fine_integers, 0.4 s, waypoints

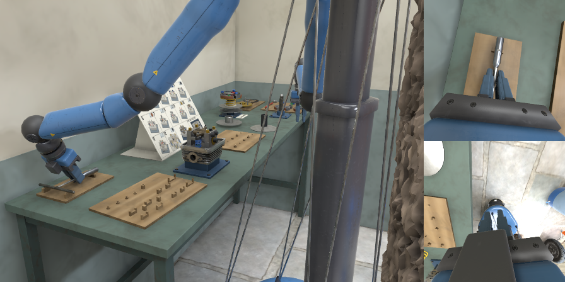R 284 -488 96, 0 0 -100, -81 -58 0, 16. L 542 418 30, 16 -51 -84, -96 -29 0, 11. Base. Camera -505 917 484, 65 -70 -30, -73 -68 0
28372,-48803,9598,-27938,14320,40,1554,54240,41765,3038,21996,-16269,6458,1139,0,0,0

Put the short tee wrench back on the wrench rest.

28375,-48811,9601,-27936,14320,38,1497,54232,41738,3178,21990,-16266,6428,3025,-23,-11,-1
